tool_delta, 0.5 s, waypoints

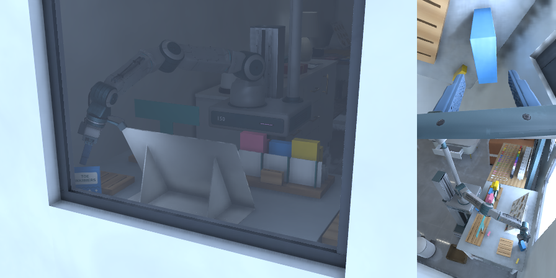R -413 564 1668, -34 94 -3, 9 0 -100, 60. Base. Camera 1507, 0 29 96, 100 1 0

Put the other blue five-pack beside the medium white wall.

R515500542500500500500 B500500500
